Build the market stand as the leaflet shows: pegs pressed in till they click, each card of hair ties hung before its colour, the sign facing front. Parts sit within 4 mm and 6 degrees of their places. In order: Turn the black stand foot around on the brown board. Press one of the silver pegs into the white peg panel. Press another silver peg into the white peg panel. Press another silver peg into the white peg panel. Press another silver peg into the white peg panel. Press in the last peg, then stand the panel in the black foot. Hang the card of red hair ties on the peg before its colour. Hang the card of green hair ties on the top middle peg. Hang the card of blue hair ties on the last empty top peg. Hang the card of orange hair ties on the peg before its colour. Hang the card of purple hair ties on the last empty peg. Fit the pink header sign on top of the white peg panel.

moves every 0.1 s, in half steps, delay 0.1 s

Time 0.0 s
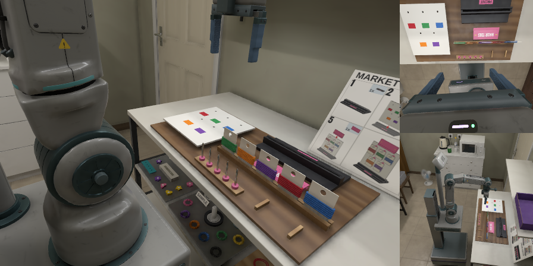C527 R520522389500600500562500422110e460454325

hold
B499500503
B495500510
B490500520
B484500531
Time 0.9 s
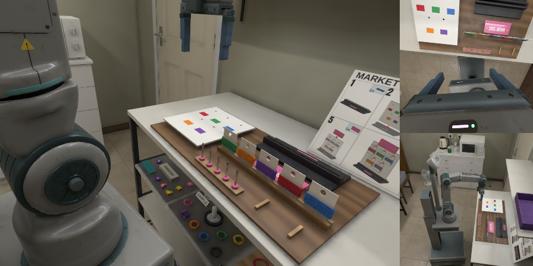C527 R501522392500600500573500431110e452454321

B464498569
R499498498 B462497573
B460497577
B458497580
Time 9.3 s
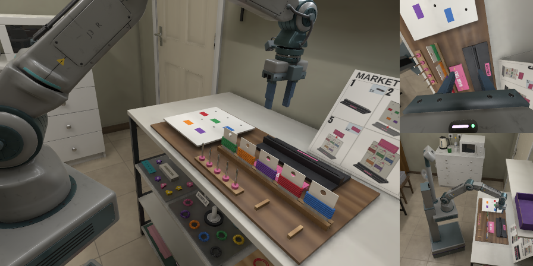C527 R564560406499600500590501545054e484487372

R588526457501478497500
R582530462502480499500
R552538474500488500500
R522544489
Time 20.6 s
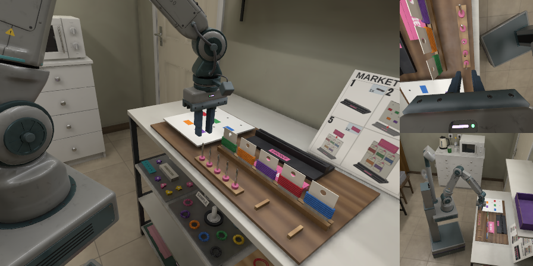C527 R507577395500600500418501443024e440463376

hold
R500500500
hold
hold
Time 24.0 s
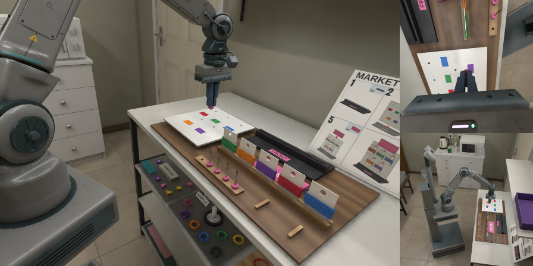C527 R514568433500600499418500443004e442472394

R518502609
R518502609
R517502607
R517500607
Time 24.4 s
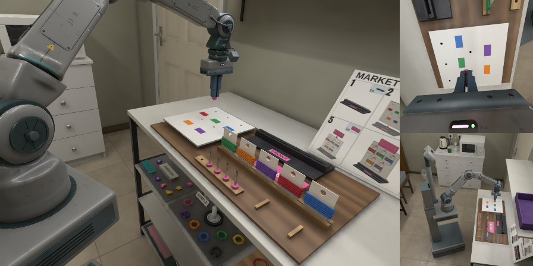C527 R518569457500600499418500443004e447484406

R516506606
R517518603
R515542580
R510568547
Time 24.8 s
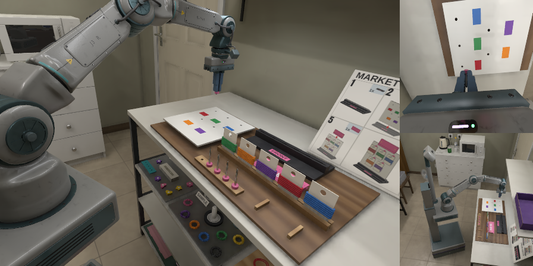C527 R521572479500600499418500443004e457502417

R503574519
R501562506
R501542502
R502522499
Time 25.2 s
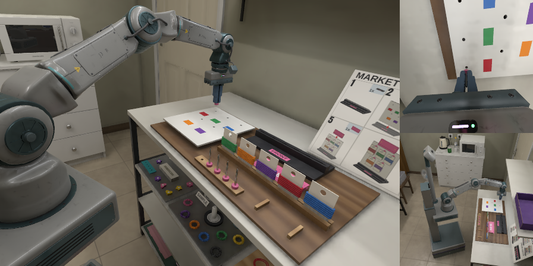C527 R522586483500600500418500443004e460513421

R500508500
hold
hold
hold
hold
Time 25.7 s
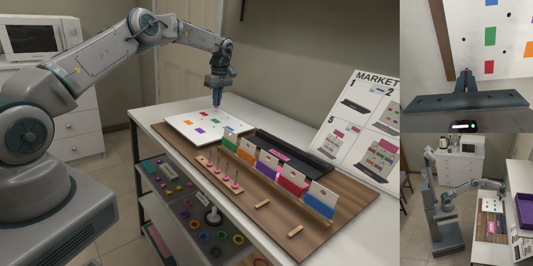C527 R522588483500600500418500443004e460514421

hold
R501508497
R501516497
R499516498
R500512500
R500512500
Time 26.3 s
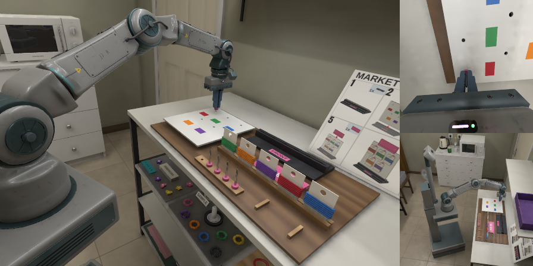C527 R522590482500600500418500443004e460515421

R500518500
R500524500
R500530500
R500532500
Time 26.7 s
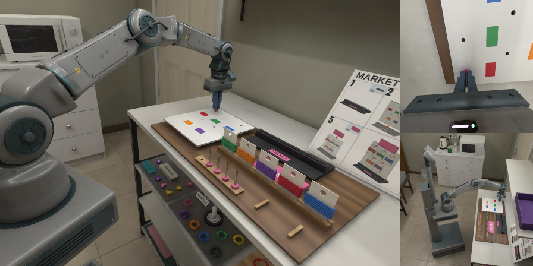C527 R522592482501600501418501443004e460515422

R500532500
hold
hold
hold
R500512500
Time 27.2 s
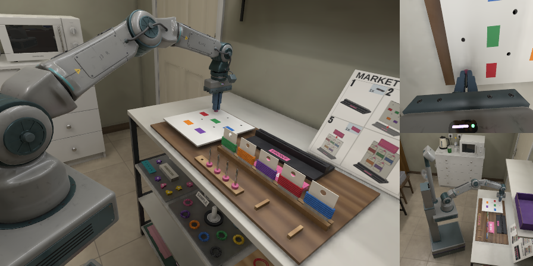C527 R522593482501600501418501443005e460516422

R500500500
R500498500
R500498500500500500519
hold
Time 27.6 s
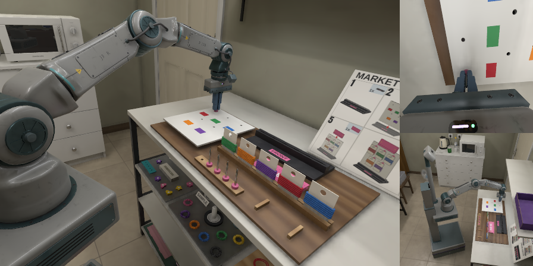C527 R522593482500600500418500443013e460516422

hold
hold
R500494500
R500468500
R499438498
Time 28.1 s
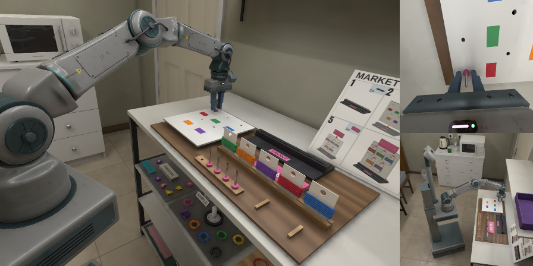C527 R522592482500600500418500443024e460515422

R500414491
R499406480
R496424451
R490452420e458412465
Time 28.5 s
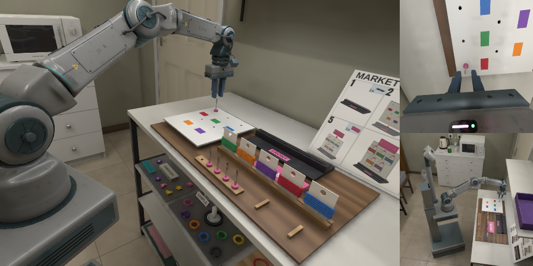C527 R522576481501600500418501443024e459508419

R489478401e455412460
R488496394e460420455
R491504391
R489504392
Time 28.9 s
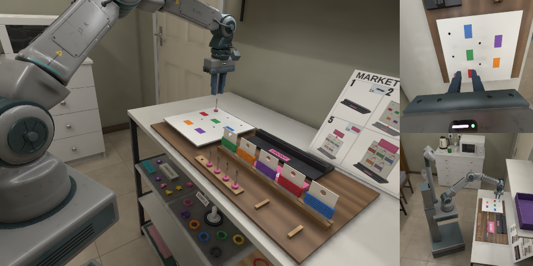C527 R520569461500600501418501443024e450489410

R492504393
R490504394
R490502394
R490502394
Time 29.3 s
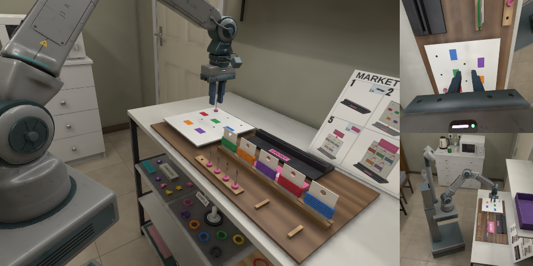C527 R518570438500600501418501443024e446477399

R492504393
R492504393
R490502394
R490504394
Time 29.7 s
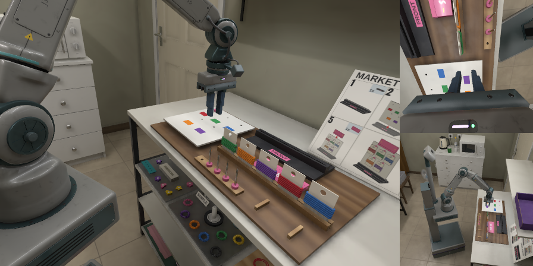C527 R515571415500600500418501443024e443468387

R491508395
R492518402
R494544429
R496570460
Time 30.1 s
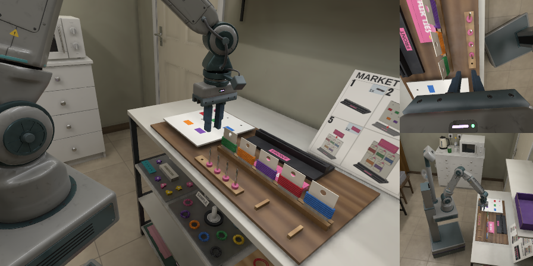C527 R513573393500600500418500443024e442463376

R499582485
R500576496
R500562500
R500546500
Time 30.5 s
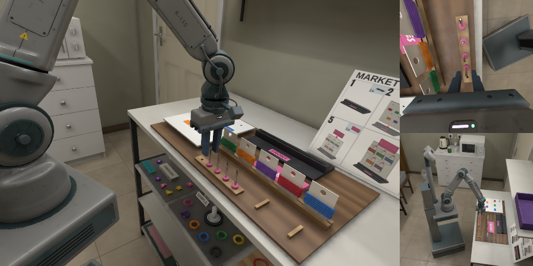C527 R512589387500600500418500443024e449468381

R500526500
R500508500
hold
hold
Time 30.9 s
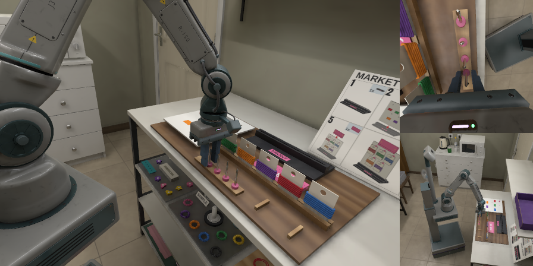C527 R512595387500600500418500443024e453470383

hold
R500500500500500500476
hold
hold
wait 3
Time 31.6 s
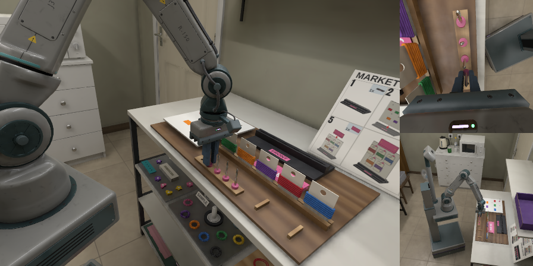C527 R512595387500600500418500443005e453470383

R500496500
R500478500
R500456500
R500430500
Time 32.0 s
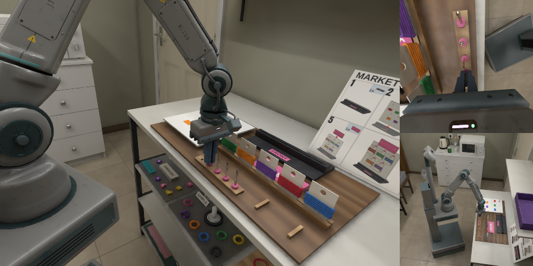C527 R512593387500600500418500443004e452469382

R502414504
R508408516
R517414534
R529442559
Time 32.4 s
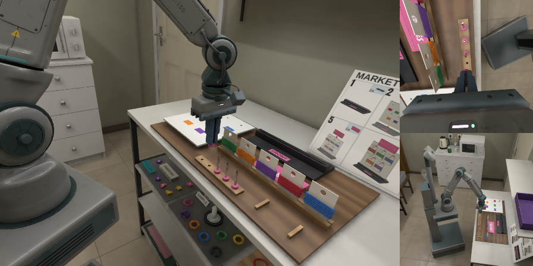C527 R513574390500600500418500443004e442463375

R538472582
R544494594
R547502595
R547502595
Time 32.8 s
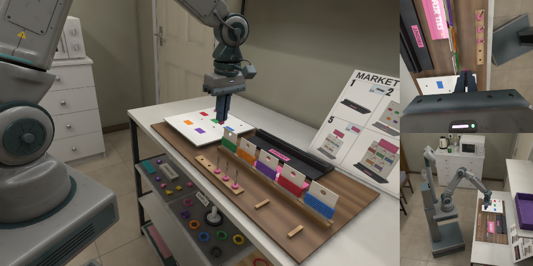C527 R521568404500600499418500443004e446467383

R546502593
R546502593
R546502593
R547502595
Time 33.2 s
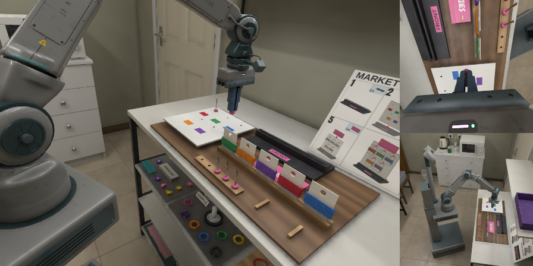C527 R531568424500600499418500443004e454478395

R546504593
R543518586
R536536574
R524560548
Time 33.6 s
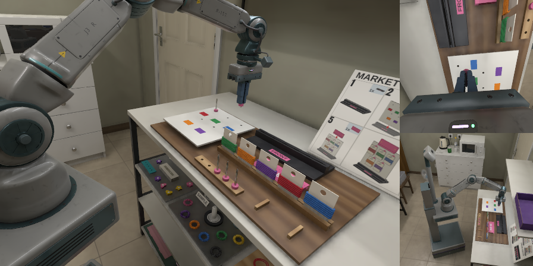C527 R541570444500600499418499443004e464493404

R511574522
R503568505
R500550500e500520513
R500530500
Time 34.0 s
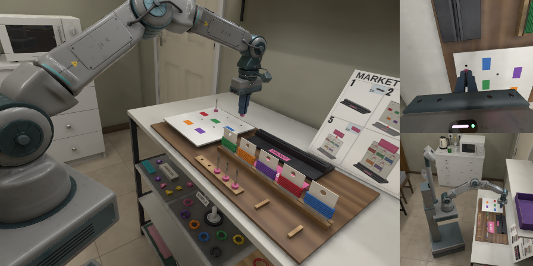C527 R544584451500600500418500443004e469503409

R500514500
R502504499
hold
hold
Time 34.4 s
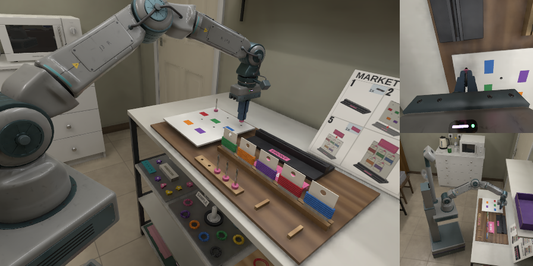C527 R544588451500600500418500443004e469505410

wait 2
R501506497
R500514496
R501516497
R500512500
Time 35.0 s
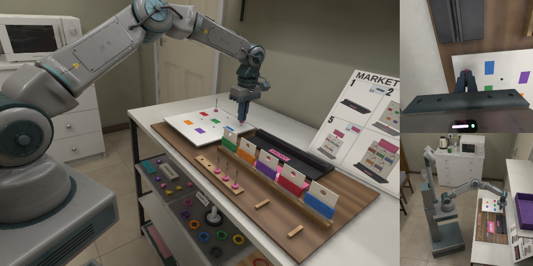C527 R544590450500600500418500443004e469505410

R500512500
R500518500
R500526500
R500532500
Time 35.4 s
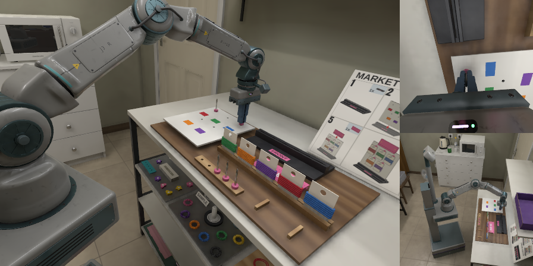C527 R544591450500600500418501443004e469506411

R500532500
R500528500
R500530500
hold
